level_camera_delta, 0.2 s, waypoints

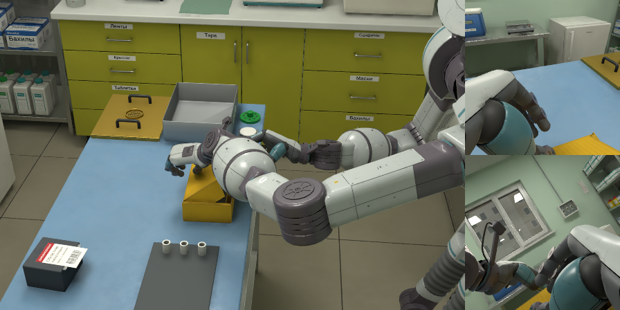R 35 1075 1613, -82 23 -52, -57 -39 73, 24, tips 21 36 153, 30 80 155, 6 80 154. L -138 1133 1648, 2 87 50, 99 5 -13, 23, tips 21 -37 153, 30 -80 155, 6 -81 155. Base. Camera 1247, 0 55 84, 100 0 0

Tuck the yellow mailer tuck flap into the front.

R502503500500496500501t500500500m500500500 L500501500500500500504t500503500i500499500m500500500 B500500500
